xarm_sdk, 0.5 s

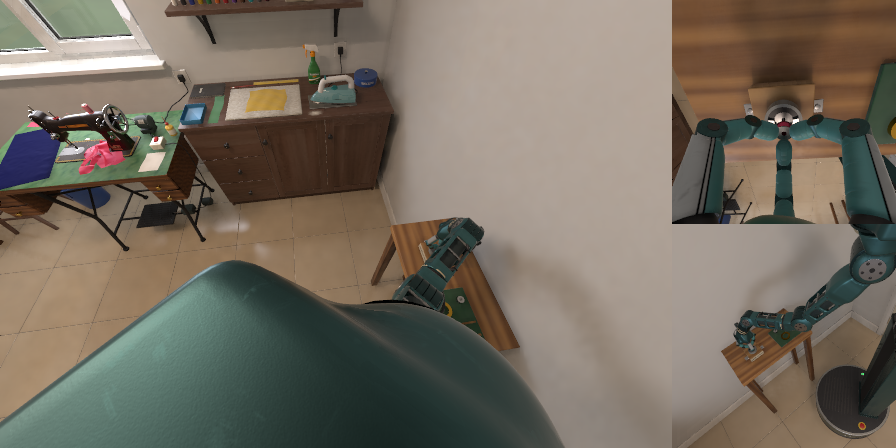R 618 20 70, -1 1 -100, -95 -31 0, 14, tips 0 -16 136, 14 8 136, -12 7 137. Base. Camera 80 48 847, 37 36 -85, 69 -72 0
arm.set_servo_cartesian([618.4, 20.5, 69.7, 179.8, 0.4, -72.1])
arm.set_gripper_position(81)
arm.move_thumb(0.0, -15.7, 136.2)
arm.move_index(14.0, 8.1, 136.1)
arm.move_middle(-12.4, 7.2, 136.7)
base.move(0.0, 0.0, 0.0)

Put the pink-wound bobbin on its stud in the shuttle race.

arm.set_servo_cartesian([619.4, 22.0, 67.7, 180.2, 0.5, -72.1])
arm.set_gripper_position(0)
arm.move_thumb(0.0, -12.6, 134.2)
arm.move_index(10.0, 4.1, 132.1)
arm.move_middle(-8.4, 4.2, 133.7)
base.move(-0.2, 0.0, 0.0)
